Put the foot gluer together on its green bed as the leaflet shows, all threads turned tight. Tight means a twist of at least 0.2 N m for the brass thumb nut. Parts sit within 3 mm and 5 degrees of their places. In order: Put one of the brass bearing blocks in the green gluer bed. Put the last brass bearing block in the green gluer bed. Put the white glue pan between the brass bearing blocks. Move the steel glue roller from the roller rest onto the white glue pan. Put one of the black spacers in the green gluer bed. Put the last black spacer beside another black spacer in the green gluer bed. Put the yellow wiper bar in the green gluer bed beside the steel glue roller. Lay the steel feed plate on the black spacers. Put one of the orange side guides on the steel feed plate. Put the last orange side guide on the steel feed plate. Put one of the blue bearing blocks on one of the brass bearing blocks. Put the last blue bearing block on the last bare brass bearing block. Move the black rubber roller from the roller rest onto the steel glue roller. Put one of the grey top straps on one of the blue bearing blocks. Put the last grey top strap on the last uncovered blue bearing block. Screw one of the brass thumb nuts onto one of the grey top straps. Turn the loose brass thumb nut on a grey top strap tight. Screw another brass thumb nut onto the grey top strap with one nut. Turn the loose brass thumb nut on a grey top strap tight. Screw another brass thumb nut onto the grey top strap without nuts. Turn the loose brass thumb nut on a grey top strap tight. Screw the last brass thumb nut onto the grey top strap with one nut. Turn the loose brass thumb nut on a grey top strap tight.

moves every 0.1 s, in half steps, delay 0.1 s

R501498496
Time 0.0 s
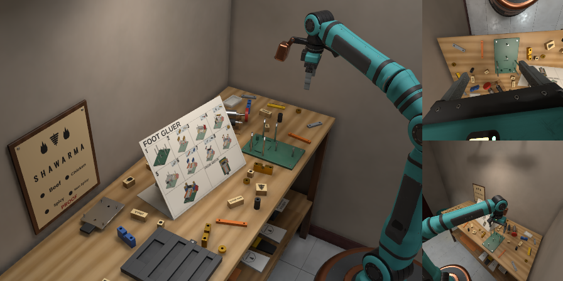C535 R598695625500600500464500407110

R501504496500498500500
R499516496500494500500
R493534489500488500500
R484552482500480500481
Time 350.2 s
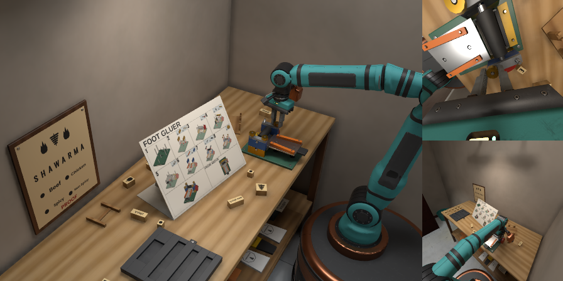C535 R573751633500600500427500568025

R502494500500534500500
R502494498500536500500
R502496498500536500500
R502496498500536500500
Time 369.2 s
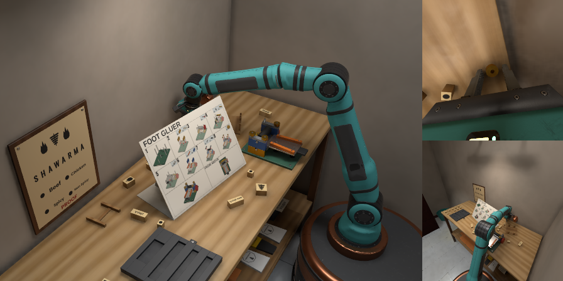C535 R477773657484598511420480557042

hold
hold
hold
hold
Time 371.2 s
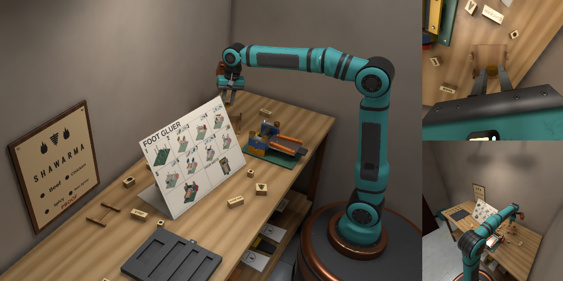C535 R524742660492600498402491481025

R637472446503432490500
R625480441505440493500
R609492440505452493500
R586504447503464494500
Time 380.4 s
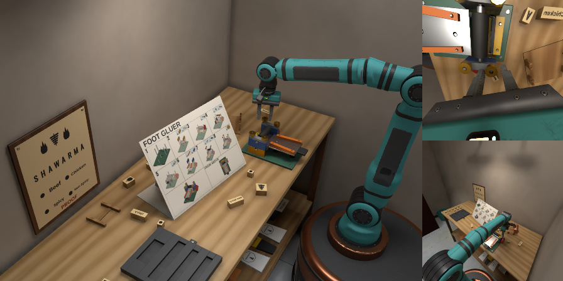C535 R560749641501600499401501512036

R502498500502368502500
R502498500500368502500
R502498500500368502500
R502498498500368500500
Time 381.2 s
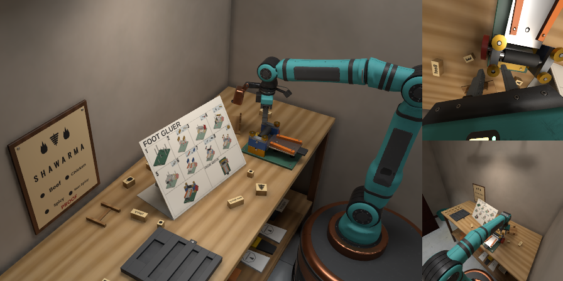C535 R561749641500600500498500400036

R502498500500370500500
R500498498500370500500
R500498498500368500500
R502498498498372500500
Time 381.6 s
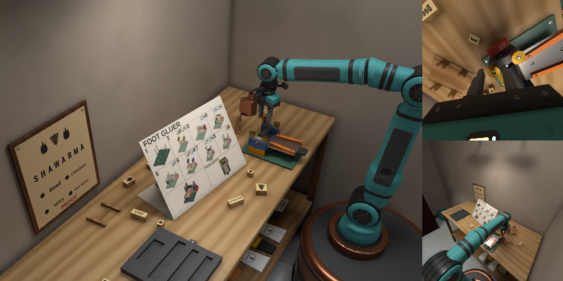C535 R561749641500600500572500431036

R502502500498398500500
R502504500500430500500
R500504500500464500500
hold
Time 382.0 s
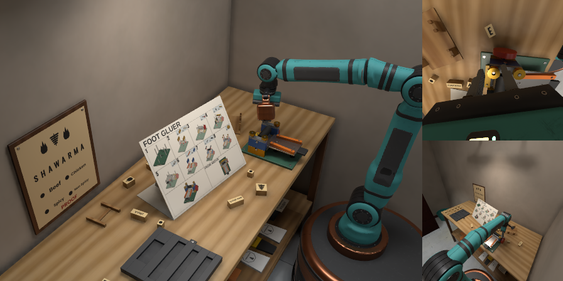C535 R561750641500600500599500485036

hold
hold
hold
R502498498500500500478
hold
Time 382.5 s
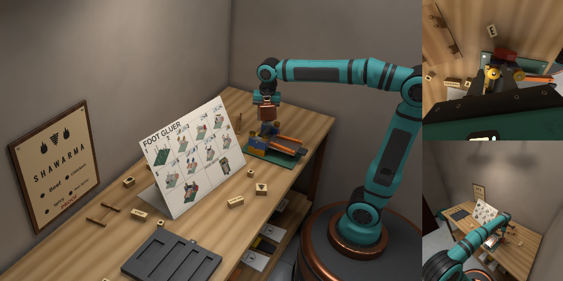C535 R561750641500600499599500486036

hold
hold
hold
hold
R498498500500524500500
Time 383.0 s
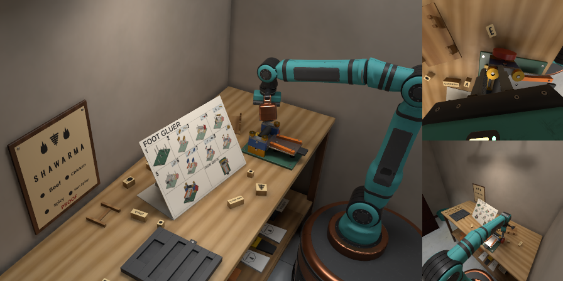C535 R561750641501600499599499486024

R498498500500566500500
R498498500502602500500
R498496500502620500500
R498496500502624502500
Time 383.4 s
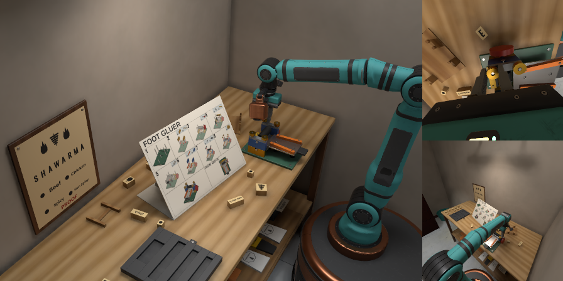C535 R561750641501600499585499447024

R498496502502626502500
R496496501502626502500
R496496501502628502500
R496496501502626500500
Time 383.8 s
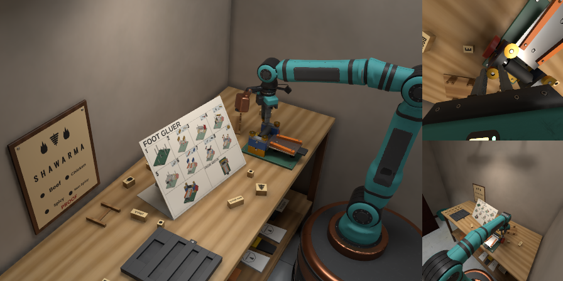C535 R561750641501600499523499403024

R495496503502626500500
R495496503504626501500
R495496503504626503500
R495496505504626503500
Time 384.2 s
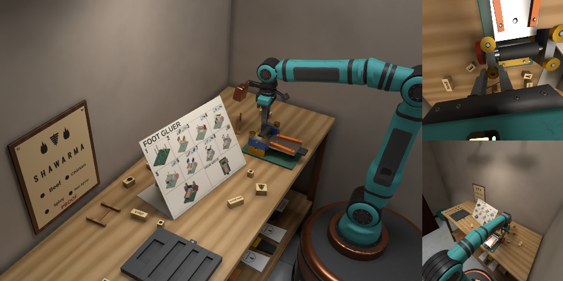C535 R561750640501600498447499415024

R497496506504626501500
R497496506504626501500
R497496506504626501500
R497496506504626501500
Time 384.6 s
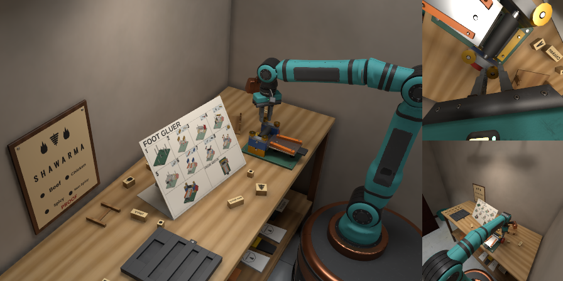C535 R561750640500600498403500477024

R499496506504626499500
R499496506502626498500
R499496506502626498500
R499496506502626498500
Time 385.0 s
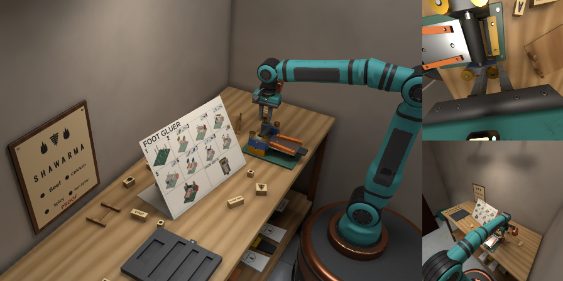C535 R561750640500600499415501553024

R501496506502628498500
R501496504502628498500
R501496504502626500500
R501496504502602500500
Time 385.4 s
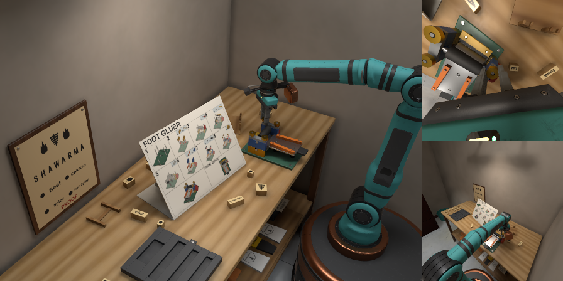C535 R561750640500600499478501598024

R501496504500560500500
hold
hold
R501496504502502500500
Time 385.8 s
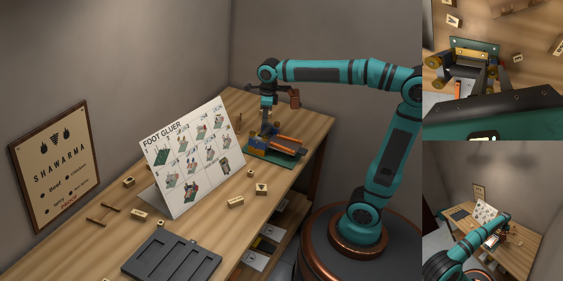C535 R561750641500600499513501599024

hold
hold
hold
R502498500500500500500
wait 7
R502498500500500500512
hold
hold
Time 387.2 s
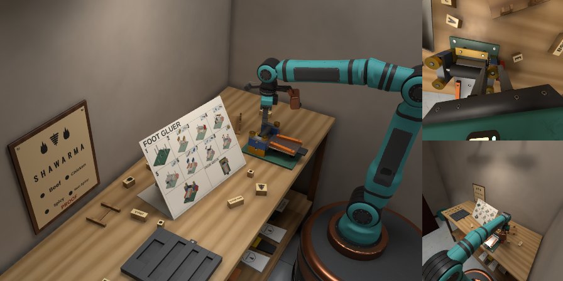C535 R561750641500600499514501599025

hold
R502498498500490500500
R502496500502452500500
R502496502502412500500
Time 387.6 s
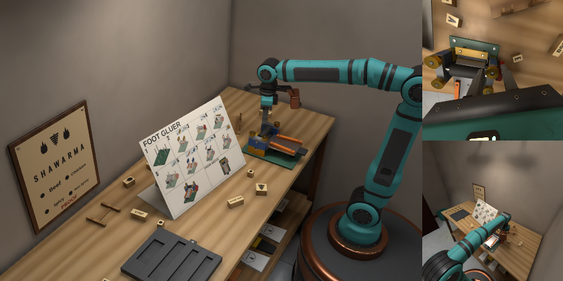C535 R561750641500600499510501600036

R500496502500386500500
R500496500500378500500
R500498500500376502500
R502498498500376502500
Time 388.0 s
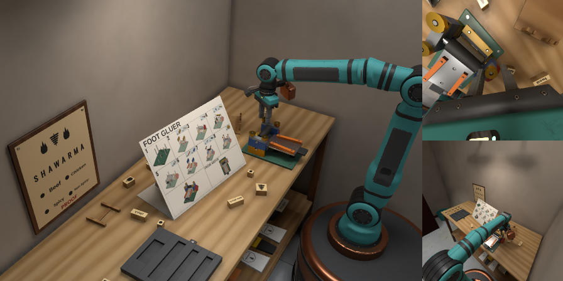C535 R560750641501600499444501583036

R502498498500376502500
R502498498502376500500
R502498500502374500500
R502498500500374502500
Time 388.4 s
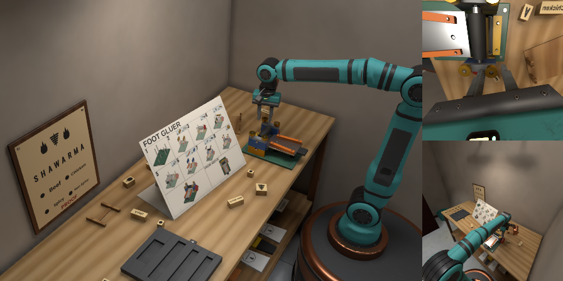C535 R561750641501600500402501519036

R502498500500376502500
R502498498500376502500
R502498498500376500500
R502498498500376500500
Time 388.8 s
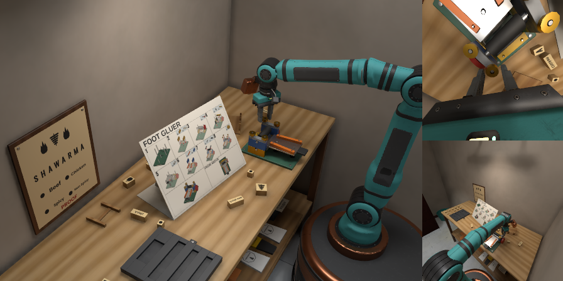C535 R561750641500600500417500444036

R502498500500376500500
R502496500500376502500
R502496500500376502500
R502498498498376502500
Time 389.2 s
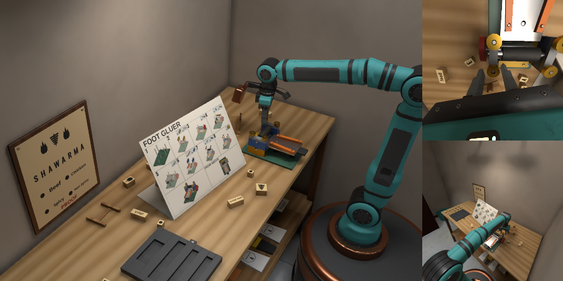C535 R561750641500600500481500402036

R502498498498376500500
R500498498500374500500
R500498500500374500500
R502498500500376500500
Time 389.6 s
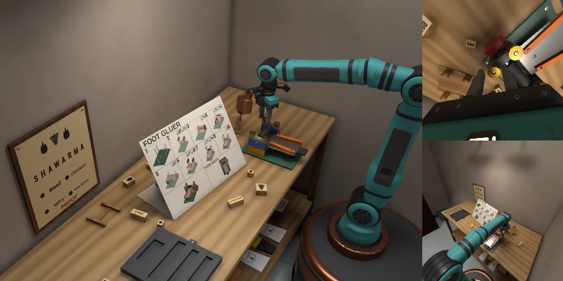C535 R561750641500600500557500418036

R502498500500376500500
R502498498500386500500
R502498498500424500500
R502498498498464500500
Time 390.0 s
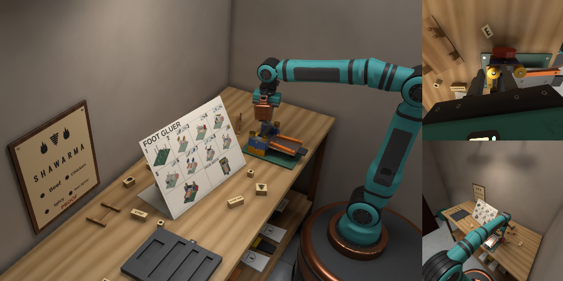C535 R561750641500600500597500478036

hold
R500498500
hold
R502498500502500500478
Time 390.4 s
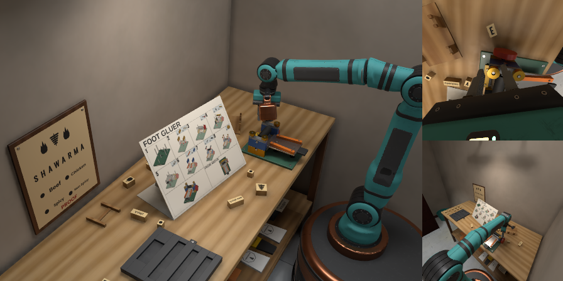C535 R561750641500600499599500486036

hold
R502498498
hold
R498498500500510500500
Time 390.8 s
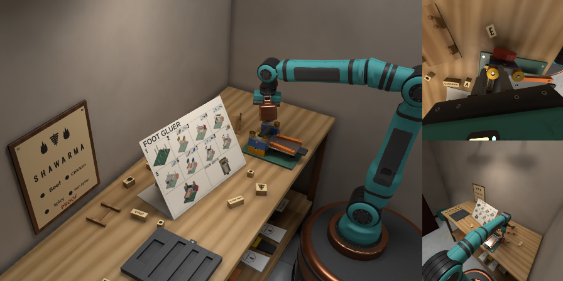C535 R561750641500600500599500486024

R498498500500548500500
R498498500500590500500
R498498500500616500500
R498498500500624502500
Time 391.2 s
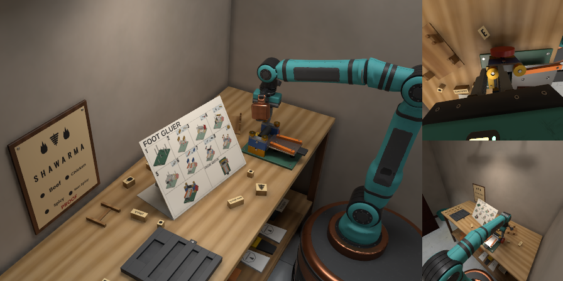C535 R561750641501600499589499453024

R496498499502626502500
R496498499502626502500
R496498501502626500500
R496498501502626500500
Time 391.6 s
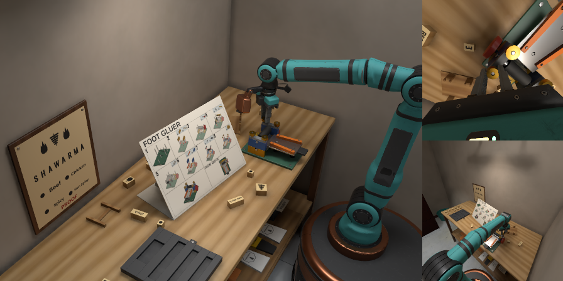C535 R562750641501600499530499405024

R495496503502626502500
R494496503504626503500
R495496503504628503500
R495496505504628501500
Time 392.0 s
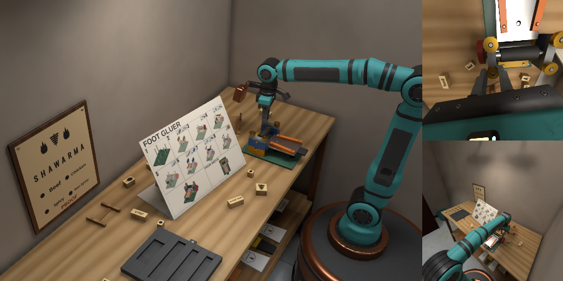C535 R561750640501600498454499411025

R495496505504626501500
R495496505504626501500
R497496506504626501500
R497496506504626501500
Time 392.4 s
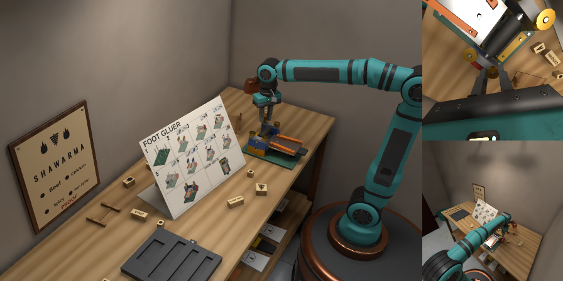C535 R561750640501600498402500479024

R497496506504626501500
R499496506504626499500
R499496506504626499500
R499496506502626498500
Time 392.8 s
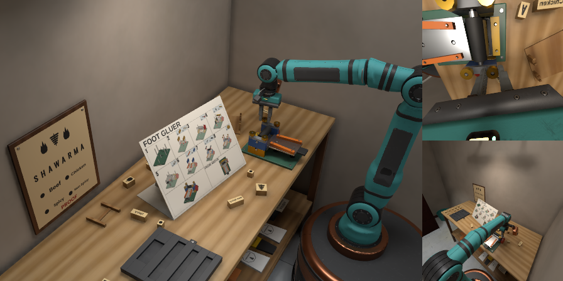C535 R561750640500600499411501546024

R499496506502626498500
R501496506502626500500
R501496504502626500500
R501496504502616500500
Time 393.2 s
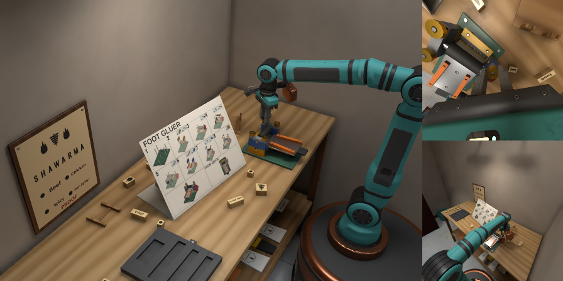C535 R561750640500600499479501598024

R501496504500578498500
R501496504500538500500
hold
hold
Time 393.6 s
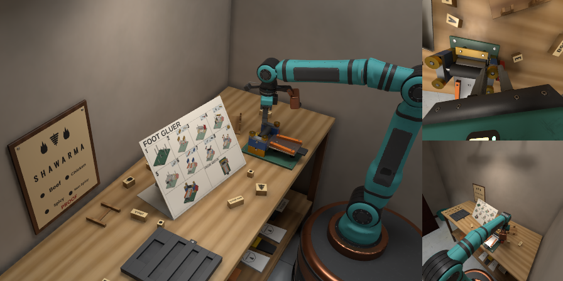C535 R561750641500600499513501599024

hold
R502498500500500500500
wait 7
R502498500500500500512
hold
hold
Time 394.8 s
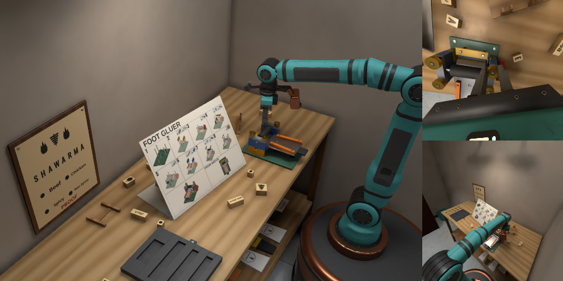C535 R561750641500600499514501599036

hold
hold
R502496500502470500500
R502496502502426500500
R502496502502392500500
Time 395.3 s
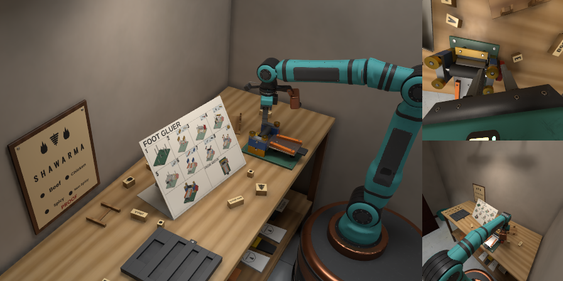C535 R561750641500600499509501600036

R500498500500378500500
R500498498500376502500
R502498498500376502500
R502498498500376502500
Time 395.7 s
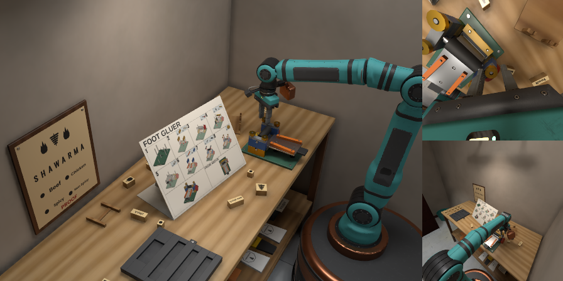C535 R560750641501600500442501581036

R502498500500376500500
R502498500500376500500
R502498500500376500500
R502496498500376502500
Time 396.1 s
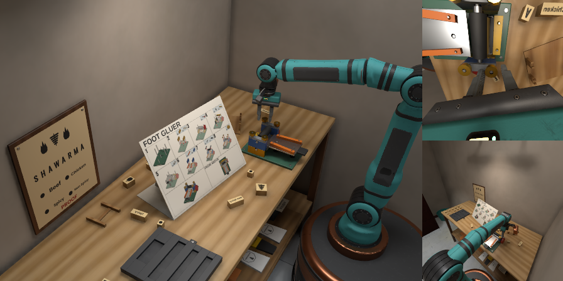C535 R561750641501600499401501517036

R502498498500374502500
R502498498500374502500
R502498498500376502500
R500498500500376502500
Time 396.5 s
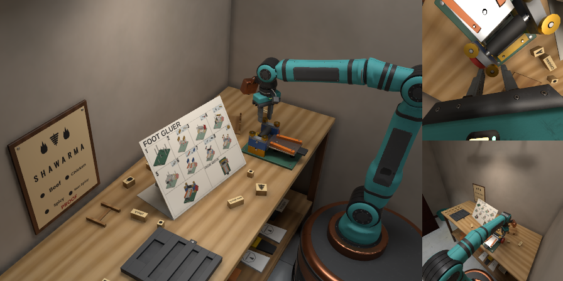C535 R561750641501600500419500442036

R502498500500376502500
R502498500500376500500
R502498498500376500500
R502498498500376500500
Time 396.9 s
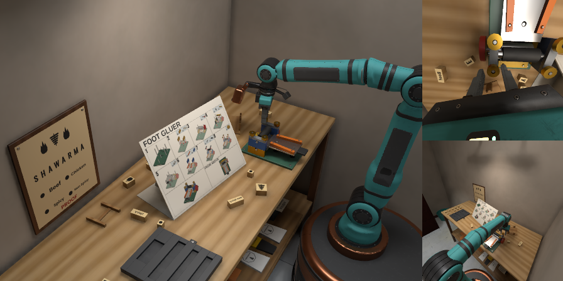C535 R561750641500600500483500401036

R502498500498376502500
R502498500498376500500
R500498500500376500500
R500498498500374500500
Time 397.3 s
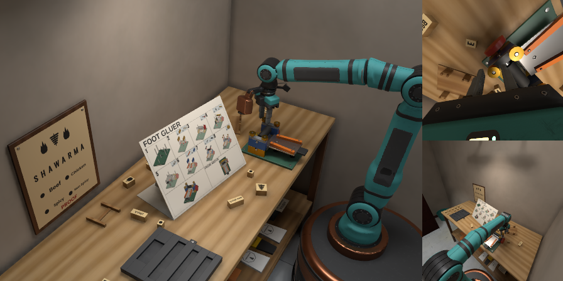C535 R561750641500600500558500418036

R502496498500376500500
R502498498500406500500
R502498500500450500500
hold
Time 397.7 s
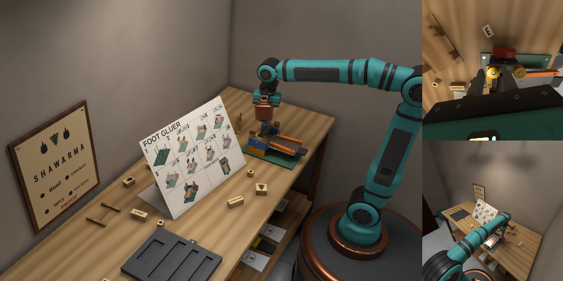C535 R561750641500600500598500479036

hold
hold
R502498498500500500478
hold
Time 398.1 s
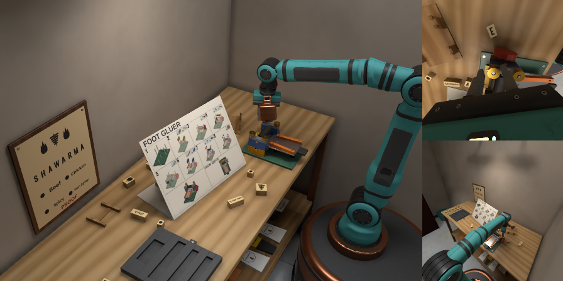C535 R561750641500600500599500486036

hold
hold
R498498500500514502500
R498498500500552500500
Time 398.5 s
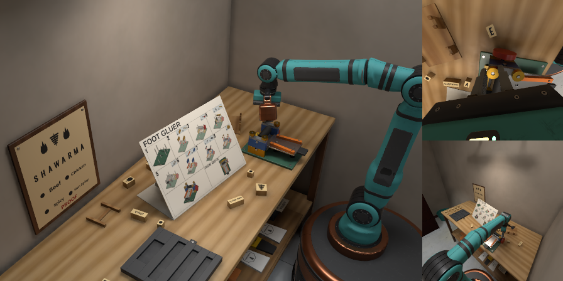C535 R561750641501600500599499486024

R498498500500592500500
R498498500500616500500
R498498500500624502500
R496498499502626502500
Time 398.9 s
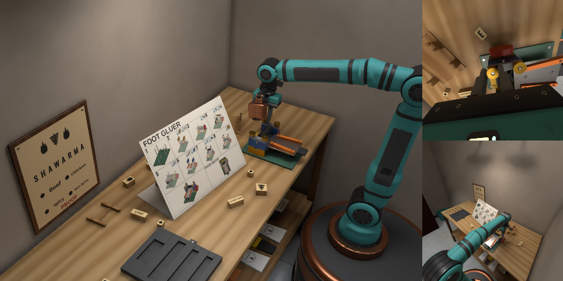C535 R561750641501600499583499444024

R496498499502628502500
R496496501502626502500
R496496501502626502500
R495496503502626500500
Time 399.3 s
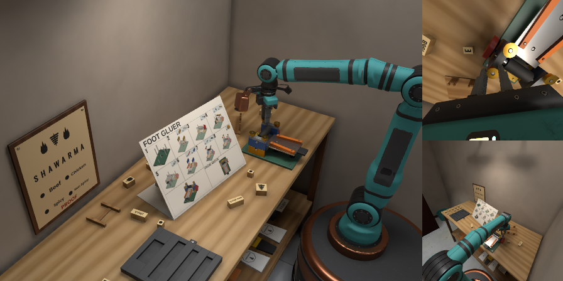C535 R561750641501600499519499402024

R495496503504626501500
R495496503504626501500
R495496503504626503500
R495496505504628503500
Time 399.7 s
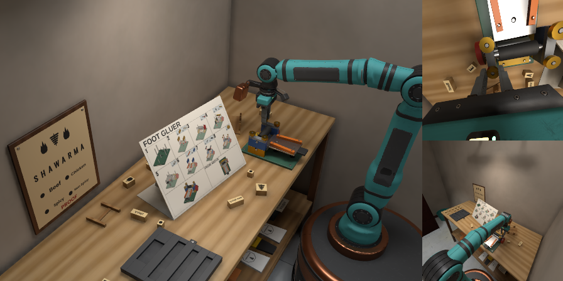C535 R561750640501600498436500423024

R495496505504628501500
R497496506504626501500
R497496506504626501500
R499496506504626501500
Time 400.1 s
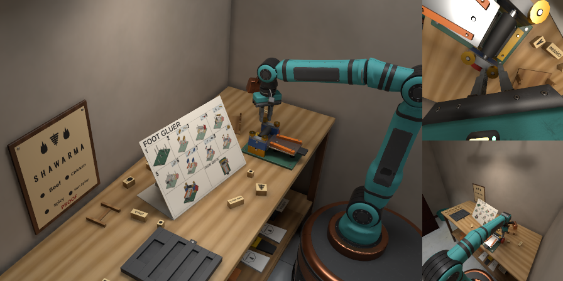C535 R561750640501600498402500482024

R499496506504626499500
R499496506502626498500
R499496506502626498500
R501496506502626498500
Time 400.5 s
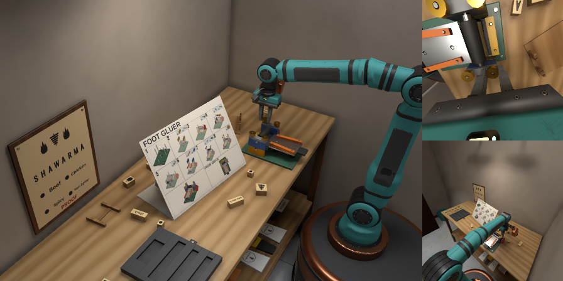C535 R561750640500600499417501556024

R501496506502626498500
R501496504502626498500
R501496504502614498500
R501496504502574500500
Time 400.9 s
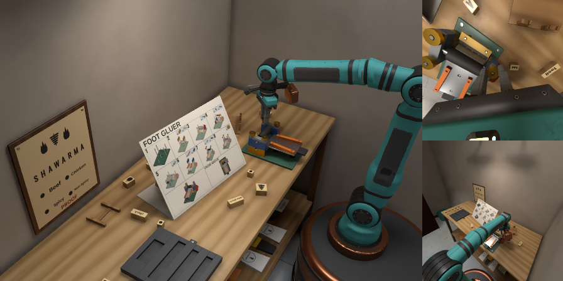C535 R561750640500600499481501598024

R501496504500534500500
hold
hold
R502498500
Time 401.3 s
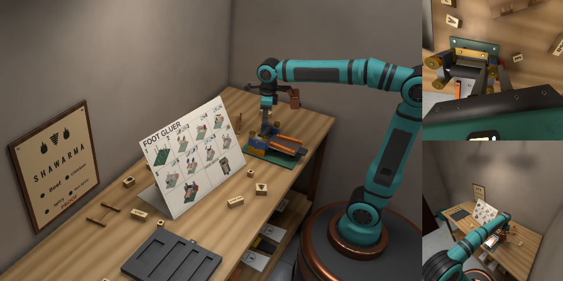C535 R561750641500600499514501599024

hold
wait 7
R502498498500500500512
hold
hold
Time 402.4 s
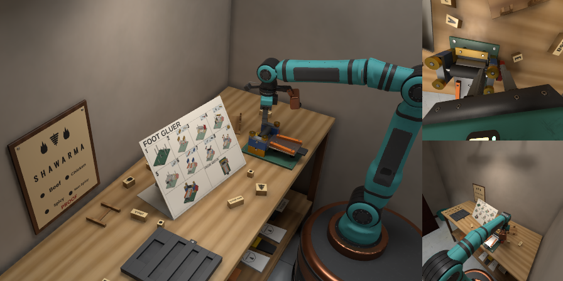C535 R561750641500600499514501599036

hold
R502498500500484500500
R502496502502444500500
R501496504502406502500
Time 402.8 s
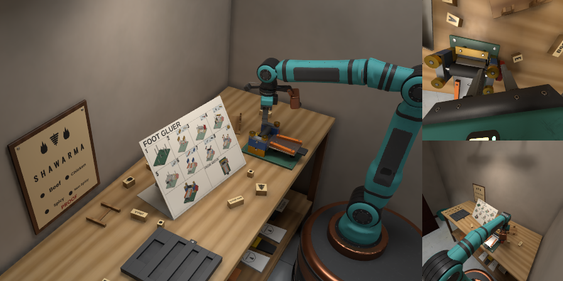C535 R561750641501600499508501600036

R502496502500382502500
R502496500500376500500
R500498498500376500500
R500498498500376500500
